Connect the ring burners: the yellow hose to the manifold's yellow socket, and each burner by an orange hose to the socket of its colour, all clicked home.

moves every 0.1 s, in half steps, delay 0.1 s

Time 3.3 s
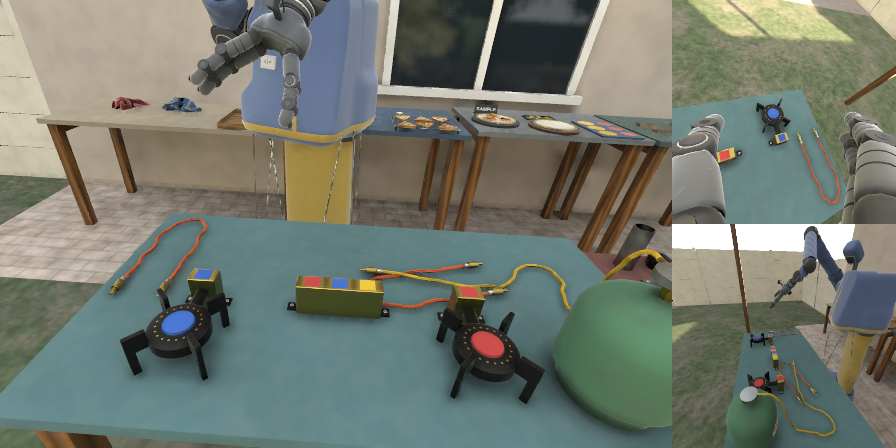C531 R462530405456569443412479542152t500408677i515590678m485590678e419413496

R501498502
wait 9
Re489512489
Re476524475
Re470534467
Re468536466
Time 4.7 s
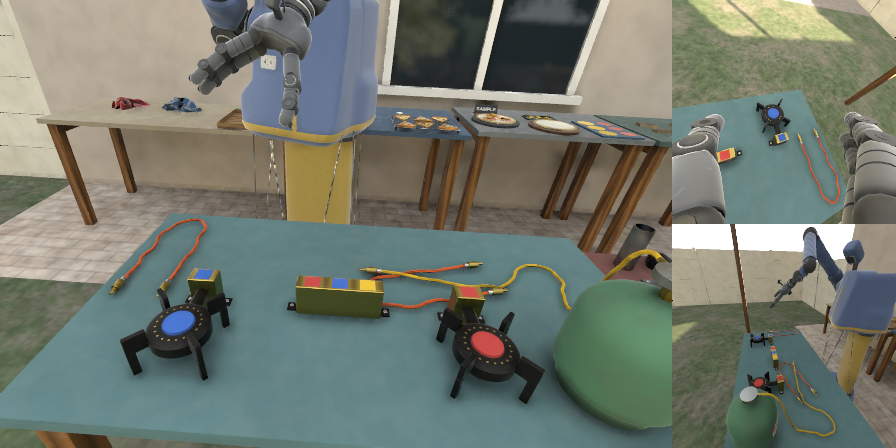C531 R462530406456569443412479542152t500408677i515590678m485590678e417415493

Re478528475
hold
hold
hold
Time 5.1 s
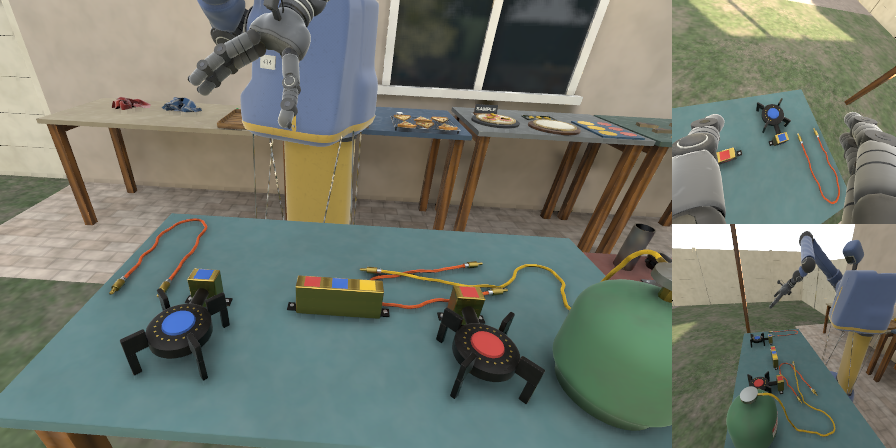C531 R462531405456569443412479542152t500408677i515590678m485590678e413420489

hold
hold
hold
B499505506
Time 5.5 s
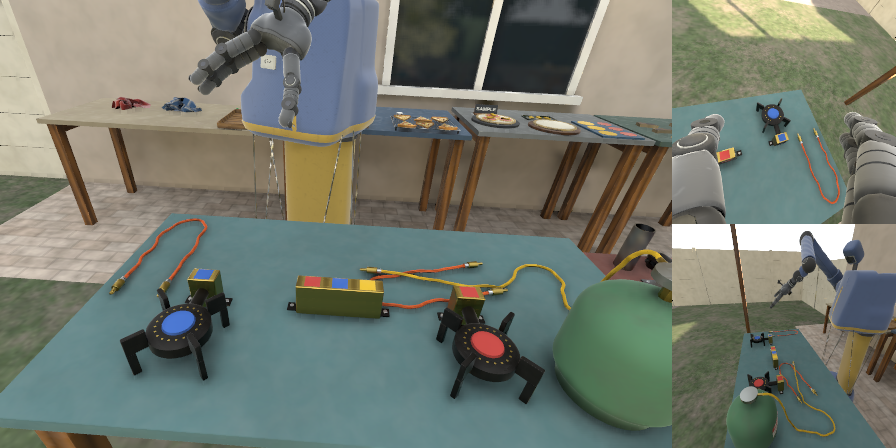C531 R462530405456569443412479542152t500408677i515590678m485590678e413420489

B498516518
B496528532
B493539545
B491548555
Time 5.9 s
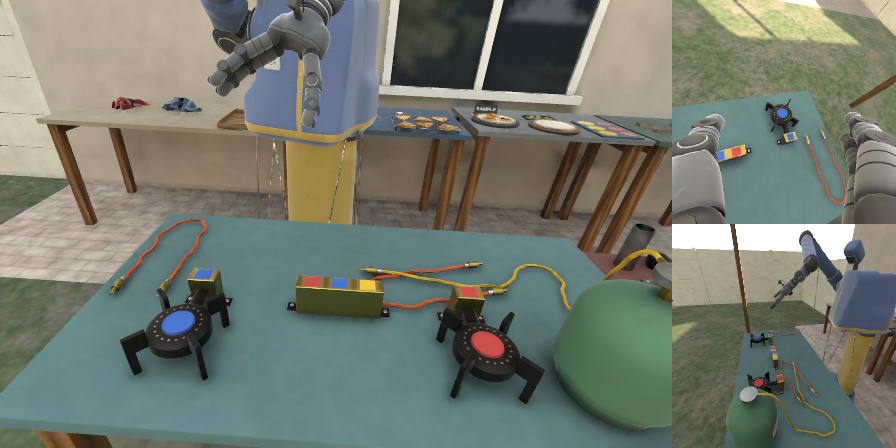C531 R482530403461569440409480536152t500408677i515590678m485590678e434420481

B489555562
B488558566
B489558567
B489555564
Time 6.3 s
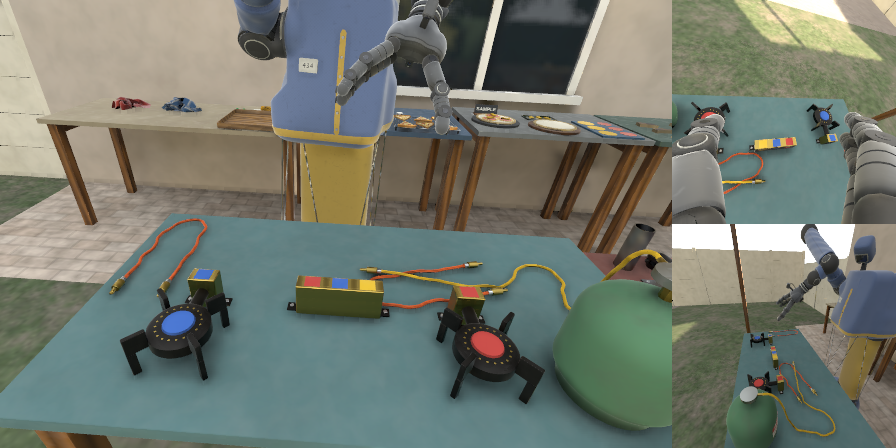C531 R543531403472569433404479518152t500408677i515590678m485590678e479420470

B490549558
B492541548
B495532536
B497520522
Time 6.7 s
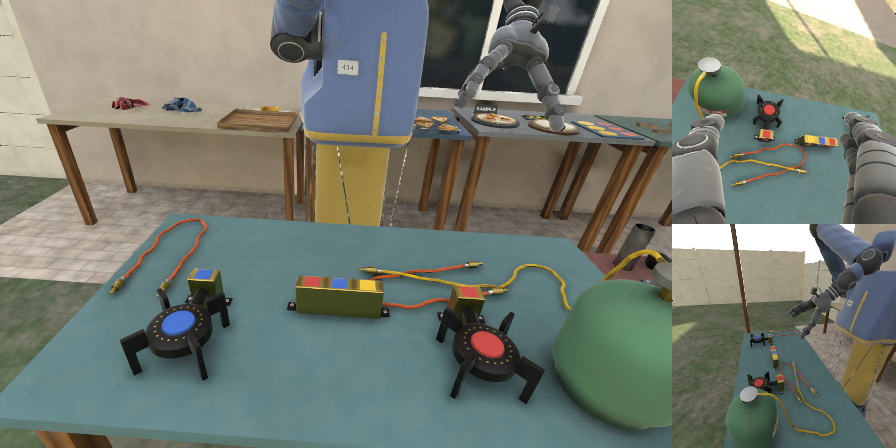C531 R589531412482569430402479504152t500408677i515590678m485590678e509420468

hold
hold
hold
hold
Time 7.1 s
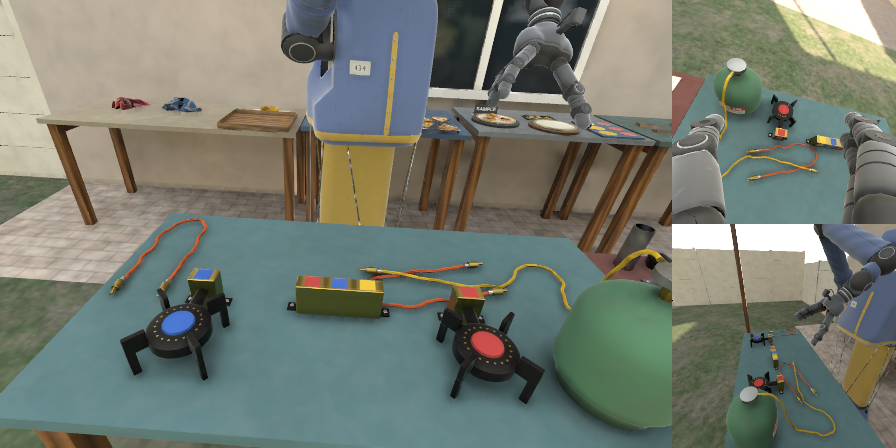C531 R599530415485569429402479500152t500408677i515590678m485590678e517420468

hold
hold
hold
hold
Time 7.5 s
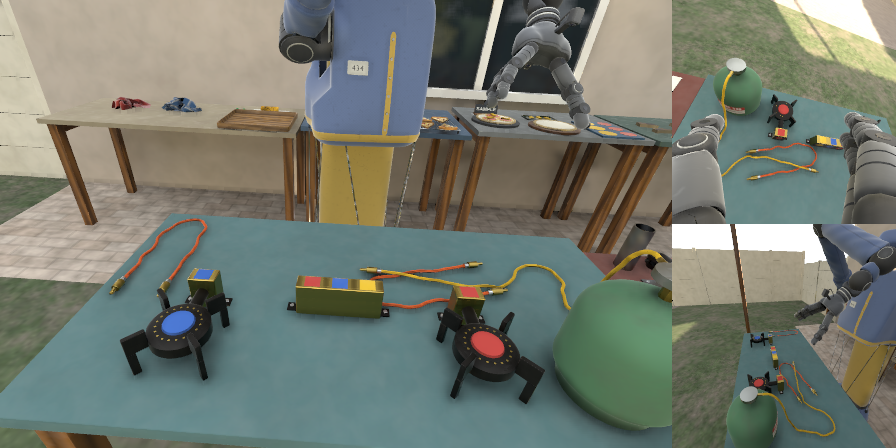C531 R600531415485569429402479500152t500408677i515590678m485590678e518420468

hold
hold
E496500
E478498
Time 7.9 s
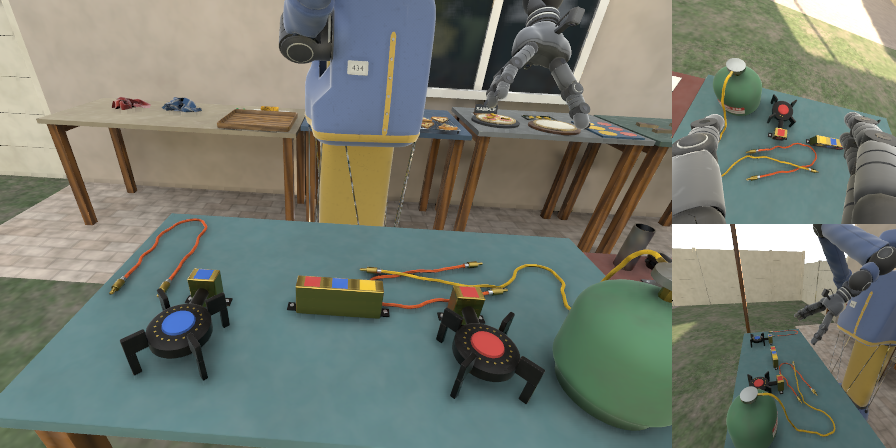C531 R599530415485569429402479500152t500408677i515590678m485590678e518420468

E448496
E414493
E386490
E369489
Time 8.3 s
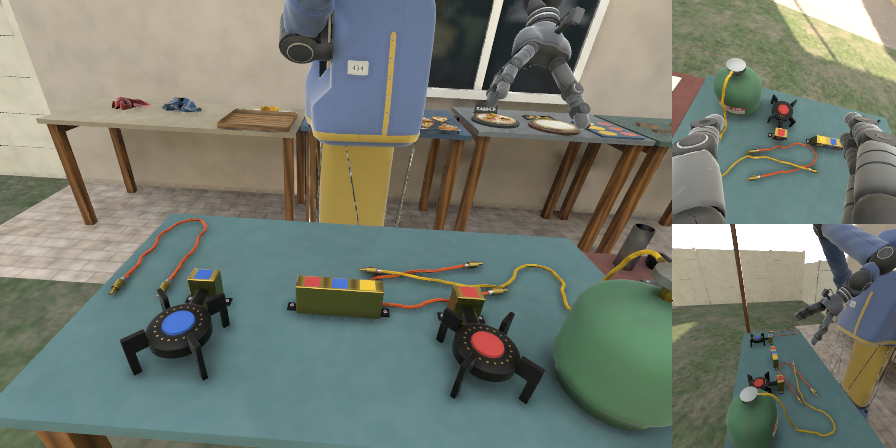C531 R599531415485569429402479500152t500408677i515590678m485590678e518420468

E365489
E377490
E402492
E438495
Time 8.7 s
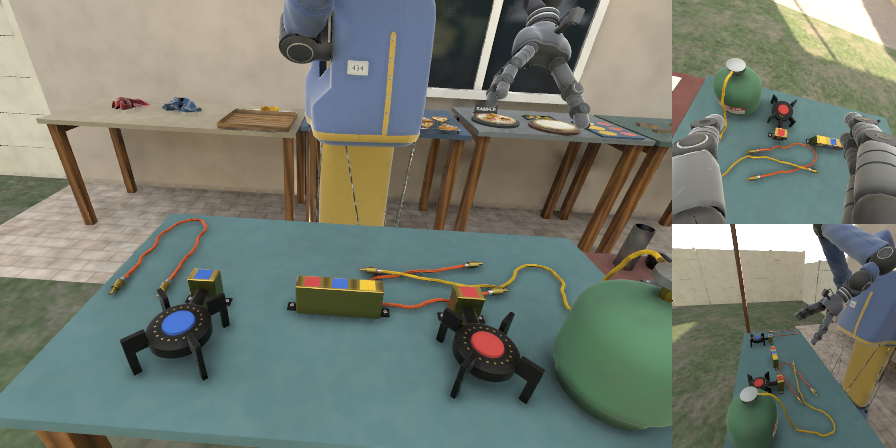C531 R599531415485569429402479500152t500408677i515590678m485590678e518420468

hold
hold
hold
hold
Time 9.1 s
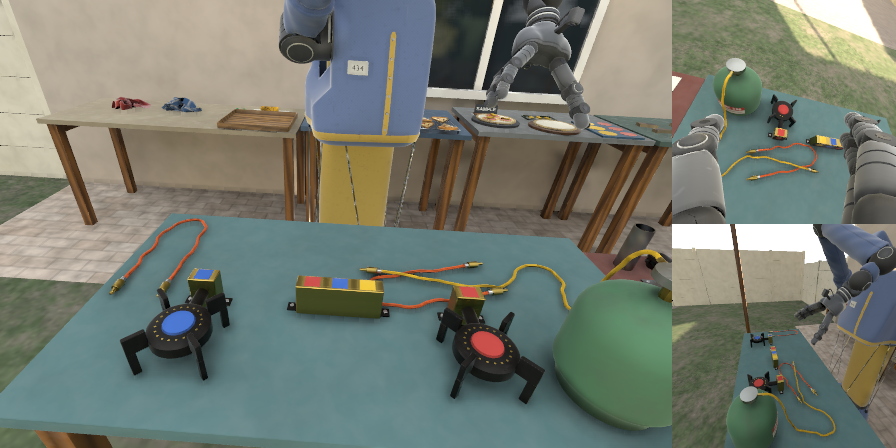C531 R599531415485569429402479500152t500408677i515590678m485590678e518420468

hold
hold
R493508496499502494500t500502500i500498500m500498500e493492504
R487520489499504488500t500511500i500489500m500489500e486482512
R477530483499508480500t500512500i500488500m500488500e479476514
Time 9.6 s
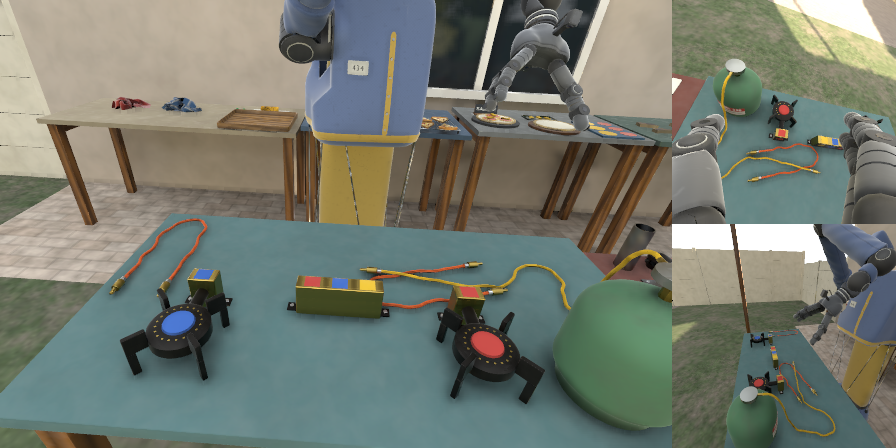C531 R598533413487569429401483501151t500412677i515586679m485586679e517418470

R470540479499510473500t500510499i500489499m500489499e464490495
R464552478502512467500t500508499i500490499m500490499e440516459
R457562478503516462500t500507500i500489500m500489500
R454566481503518462500t500506500i500488500m500488500
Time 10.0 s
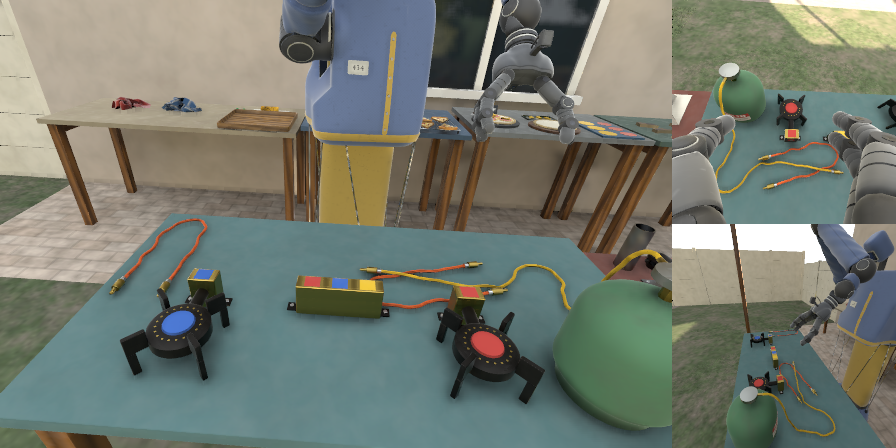C531 R592542409496571430401503510125t500424676i515572678m485572678e510417468

R454570489505518462500t500506500i500488500m500488500
R454568497507520461500t500507500i500488500m500488500
R455568503507522461500t500508500i500488500m500488500
R454568507509524463500t500509500i500488500m500488500e424558451
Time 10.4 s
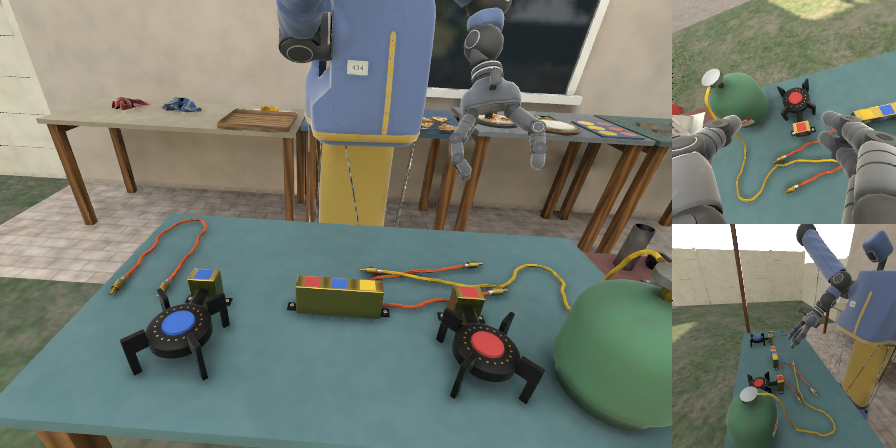C531 R581558406507574433409532525102t500433677i515557678m485557678e493428454

R455568511512524466500t500509500i500488495m500488495e422564452
R458564513513524468500t500509500i500488490m500488490e417578447
R460560512511524470500t500510500i500493493m500493493e422576453
R459562517514526472500t500509500i500496493m500496493e429568464
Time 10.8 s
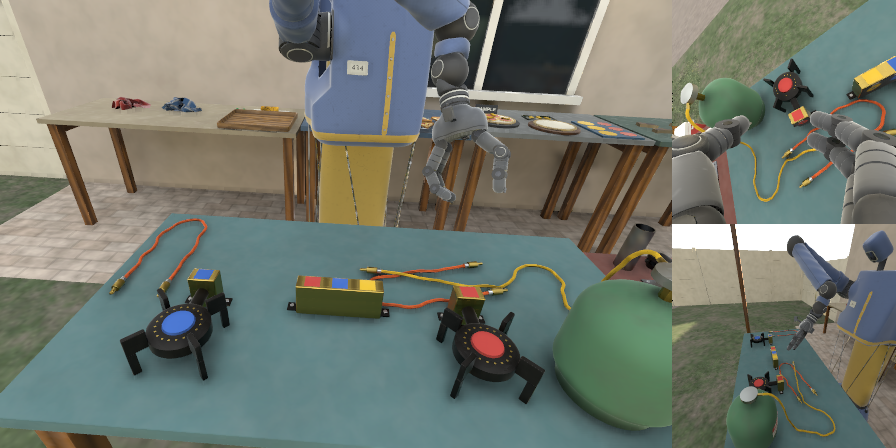C531 R571573408514576437426551545075t500444677i515541671m485541671e477441443

R458562521516528473500t500512493
R457562525518530473500t500512488
R457564525518530475500t500507499i500496498m500496498
R455564526519532479500t500497504i500501500m500501500e437562481
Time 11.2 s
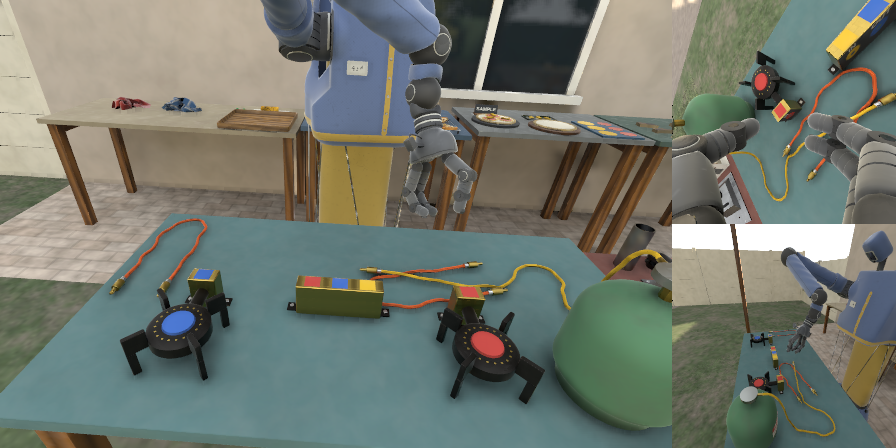C531 R562588412518580443450557565057t500459668i515538666m485538666e463455437

R455562526522532480500t500500496i500501500m500501500e441558486
R458562529524534482500t500508495i500496499m500496499e441558488
R456562530525534485500t500500497i500501501m500501501
R456562530526534489500t500499497i500501501m500501501
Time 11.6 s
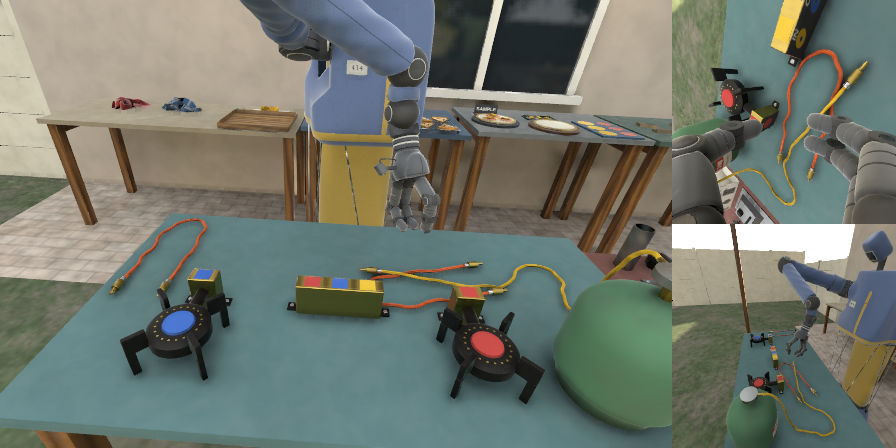C531 R550604418517587454481548585051t500462668i515536665m485536665e448471433

R455560528529536493500t500498497
R457556527532536498500i500501500m500501500
R459554527535534501500e468540498
R464542521534532504500e479530499
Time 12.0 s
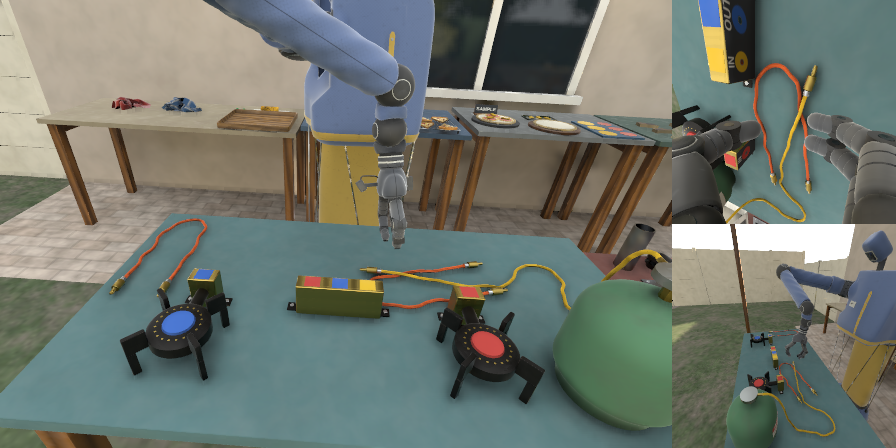C531 R541616423511595470504530595055t500460665i515538666m485538666e441479432

R468530518533528506500
R475518517529524507500
R483512513525520508500
R488506509518514508500
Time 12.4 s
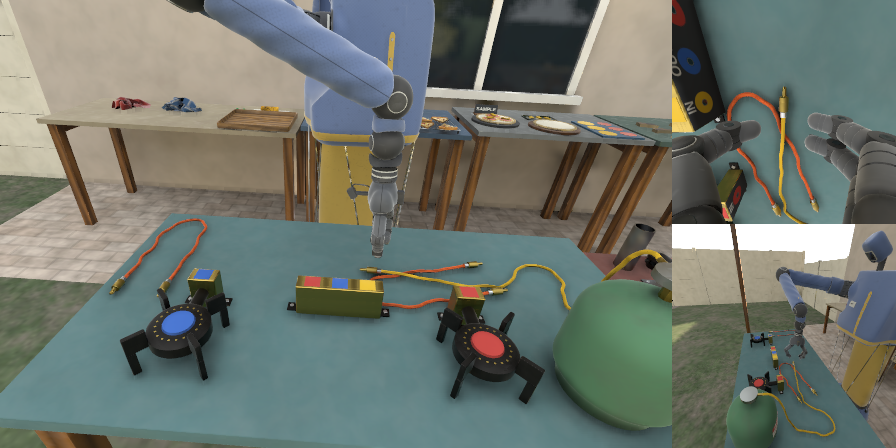C531 R534623428503600491523508597056t500460665i515538666m485538666e438484432

R494502508514510505500
R498498507509506502500
hold
hold
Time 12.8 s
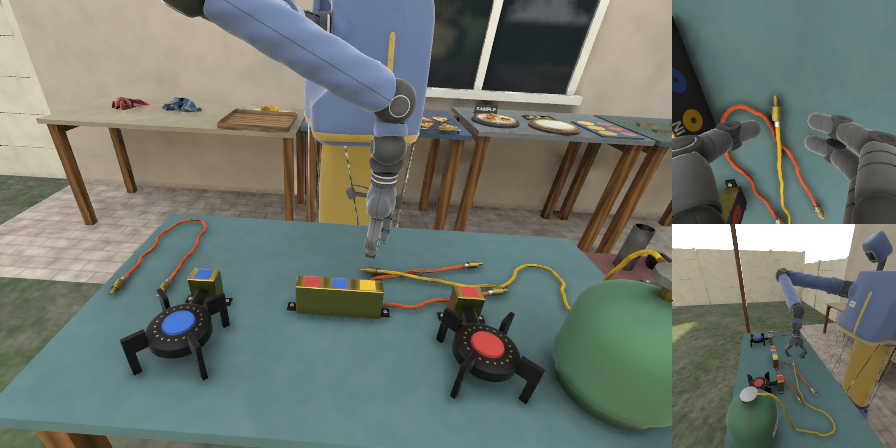C531 R532624429500600500530500595056t500460665i515538666m485538666e438486431

R502498501
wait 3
R503496503
hold
R503498503
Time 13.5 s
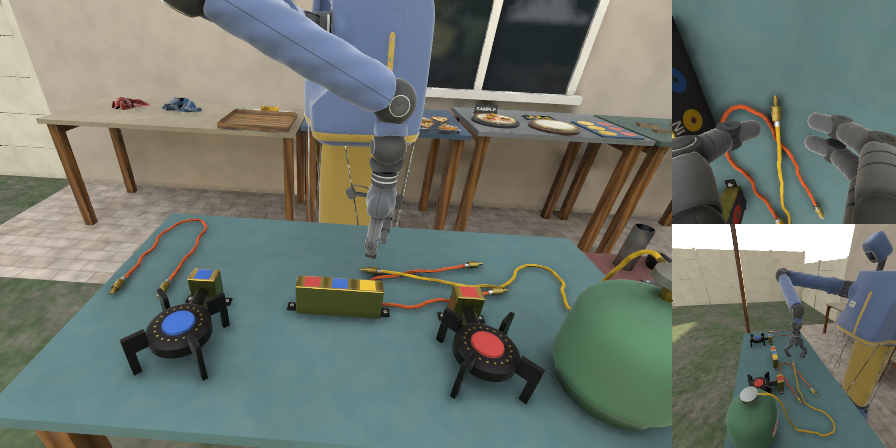C531 R532624429500600500529500596056t500460665i515538666m485538666e438486431

hold
hold
R489506499t500504496i500495494m500495494
R474514496t500512494i500488494m500488494
R468522496500498500500i500489495m500489495
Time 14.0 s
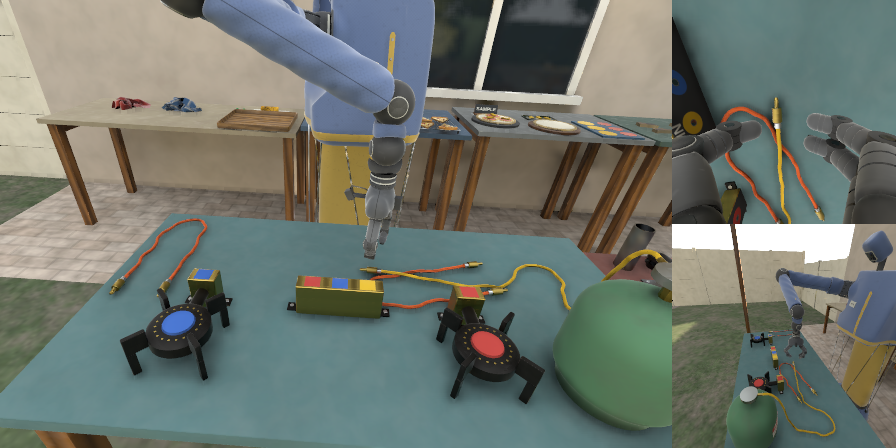C531 R530625429500600500529500596049t500463662i515535663m485535663e437486431

R470528495e476518504
R479534497498498500500t500503499e490518500
R487536499498498500500t500494503i500498499m500498499e491526498
R494540501t500501500i500499500m500499500e499534496
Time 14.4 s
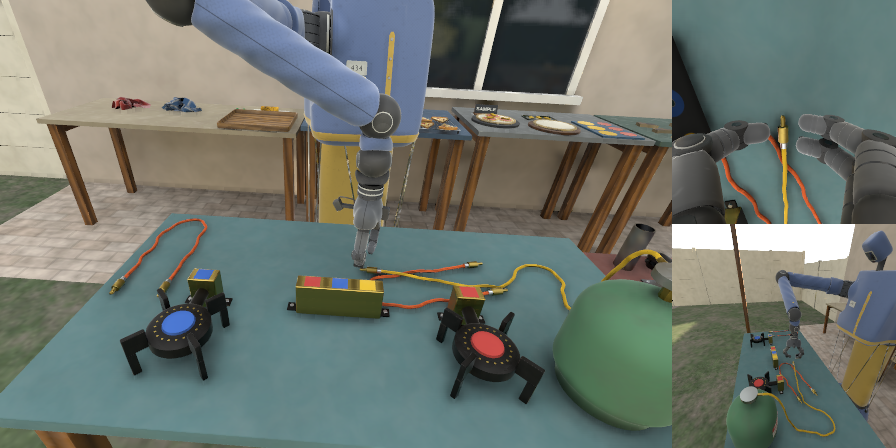C531 R524632427500600500528500596032t500472659i515526660m485526660e433490432

R500540502500498500500
R514534499
R528522495
R538510495
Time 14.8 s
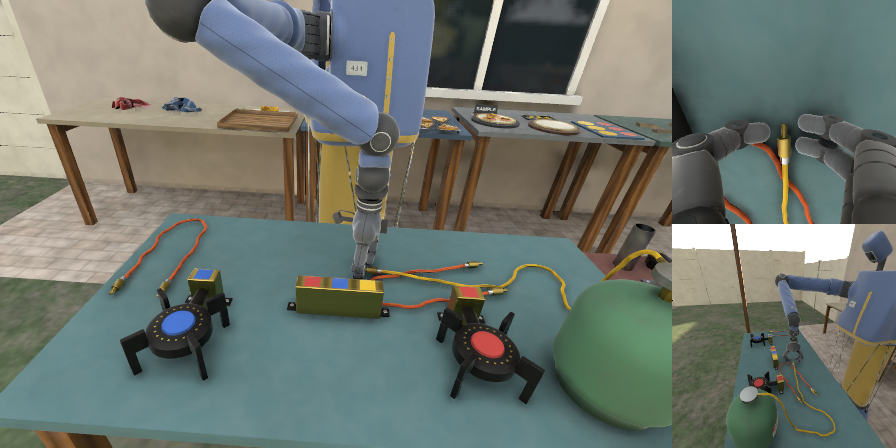C531 R526640427500600500527500596030t500472659i515525660m485525660e434496431

R542502496
R540496494
R533496494
R520498497
